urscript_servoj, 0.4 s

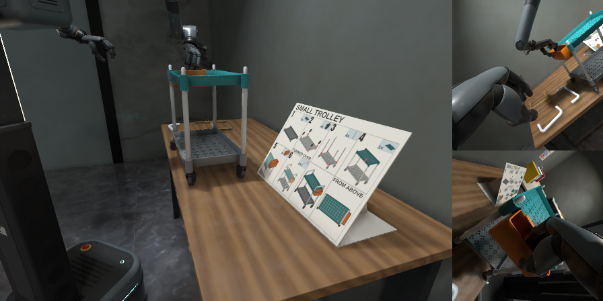R joints 90 39 -116 62 121 -104 155, 550 -295 355, -31 14 -94, -66 -74 11, 22, tips 17 28 123, 25 67 124, 6 66 124, -13 41 63. L joints 11 79 -26 129 98 -26 -29, 499 154 422, 22 -37 -90, -46 78 -43, 28, tips 17 -25 124, 26 -69 125, 6 -69 124, -13 -41 66. Torso joints 852. Base. Camera -490 -912 413, 86 37 -35, 39 -92 0
servoj([1.5642, 0.6844, -2.0289, 1.0774, 2.1039, -1.8136, 2.7100]) # right
rq_move(196) # right
set_thumb([0.017, 0.028, 0.123]) # right
set_index([0.025, 0.067, 0.124]) # right
set_middle([0.006, 0.066, 0.124]) # right
set_ring([-0.013, 0.041, 0.063]) # right
servoj([0.1978, 1.3746, -0.4474, 2.2528, 1.7154, -0.4579, -0.5130]) # left
rq_move(181) # left
set_thumb([0.017, -0.025, 0.124]) # left
set_index([0.026, -0.069, 0.125]) # left
set_middle([0.006, -0.069, 0.124]) # left
set_ring([-0.013, -0.041, 0.066]) # left
set_torso([0.852])
set_base([0.000, 0.000, 0.0000])

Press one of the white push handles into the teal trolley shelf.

servoj([1.6635, 0.7449, -2.0399, 1.1448, 2.1408, -1.8707, 2.7134]) # right
rq_move(188) # right
set_thumb([0.017, 0.027, 0.123]) # right
set_middle([0.006, 0.068, 0.124]) # right
set_ring([-0.013, 0.041, 0.067]) # right
servoj([0.1975, 1.3761, -0.4449, 2.2532, 1.7181, -0.4588, -0.5132]) # left
rq_move(182) # left
set_index([0.025, -0.068, 0.125]) # left
set_base([0.000, 0.000, -0.0003])
